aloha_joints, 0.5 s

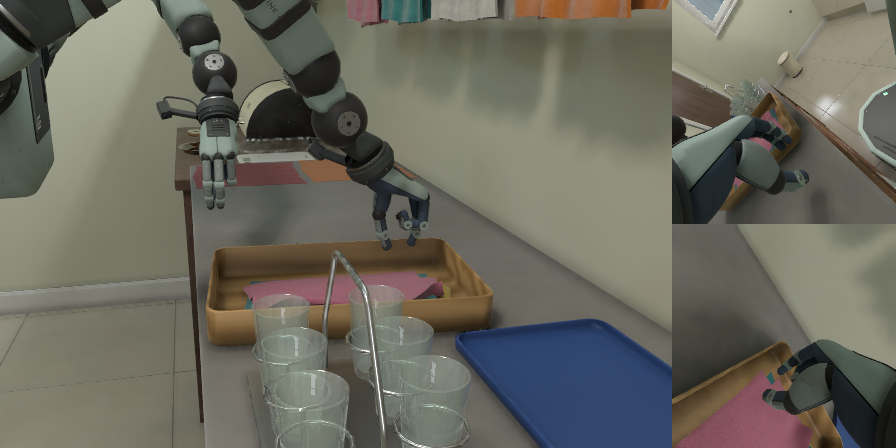R joints 128 1 20 98 16 7 -4, 582 -109 58, 0 0 -100, 99 10 0, 15, tips 12 20 104, 13 58 105, 5 37 62, -8 34 56. L joints 138 26 28 129 -1 -17 -90, 349 57 98, 0 -1 -100, 11 99 -1, 40, tips 13 -13 104, 20 -66 106, 5 -66 105, -8 -34 56. Torso joints 674. Base. Camera 245 -889 342, 29 91 -29, 95 -30 0
[2.409, 0.452, 0.491, 2.254, -0.010, -0.295, -1.566, 0.49, 0.013, -0.013, 0.104, 0.020, -0.066, 0.106, 0.005, -0.066, 0.105, -0.008, -0.034, 0.056, 2.230, 0.022, 0.342, 1.716, 0.286, 0.126, -0.066, 0.18, 0.012, 0.020, 0.104, 0.013, 0.058, 0.105, 0.005, 0.037, 0.062, -0.008, 0.034, 0.056, 0.674, 0.000, 0.000, 0.000]

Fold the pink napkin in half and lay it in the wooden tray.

[2.446, 0.530, 0.411, 2.290, 0.007, -0.326, -1.653, 0.50, 0.013, -0.013, 0.104, 0.020, -0.066, 0.105, 0.005, -0.065, 0.105, -0.008, -0.034, 0.055, 2.184, -0.045, 0.381, 1.677, 0.417, 0.130, 0.120, 0.19, 0.012, 0.020, 0.105, 0.012, 0.059, 0.105, 0.005, 0.037, 0.063, -0.009, 0.034, 0.056, 0.674, 0.000, 0.000, 0.000]
